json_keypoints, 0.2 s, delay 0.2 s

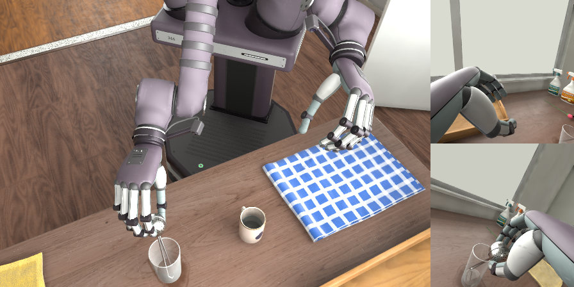R 783 79 144, 50 27 -82, 85 1 53, 38, tips 15 13 140, 21 65 141, 4 66 141, -12 59 136, -27 62 121. L 586 323 284, 71 -31 -63, -64 -66 -39, 50, tips 15 -10 139, 21 -74 141, 4 -74 141, -12 -75 136, -27 -78 121. Camera 1062 298 807, -59 -21 -78, -33 94 0
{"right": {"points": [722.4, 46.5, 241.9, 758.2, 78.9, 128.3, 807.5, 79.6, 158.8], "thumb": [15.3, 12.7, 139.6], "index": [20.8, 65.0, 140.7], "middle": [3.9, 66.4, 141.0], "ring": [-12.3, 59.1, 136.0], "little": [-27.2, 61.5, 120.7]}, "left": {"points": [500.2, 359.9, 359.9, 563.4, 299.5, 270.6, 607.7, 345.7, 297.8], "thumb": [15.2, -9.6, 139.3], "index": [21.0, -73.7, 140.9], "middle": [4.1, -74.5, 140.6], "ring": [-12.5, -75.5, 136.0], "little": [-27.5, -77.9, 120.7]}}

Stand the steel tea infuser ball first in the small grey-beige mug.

{"right": {"points": [716.9, 40.3, 273.0, 759.0, 72.8, 163.3, 795.8, 73.4, 186.1], "thumb": [15.6, 22.4, 138.6], "index": [20.7, 59.1, 139.2], "middle": [4.1, 62.5, 139.7], "ring": [-12.3, 59.0, 136.0]}, "left": {"points": [513.6, 354.5, 360.1, 578.2, 298.6, 271.6, 615.1, 331.6, 294.4], "thumb": [15.2, -16.2, 139.8], "index": [21.0, -66.0, 140.9], "middle": [4.1, -67.2, 140.6], "ring": [-12.5, -66.8, 136.0], "little": [-27.5, -69.3, 120.8]}}
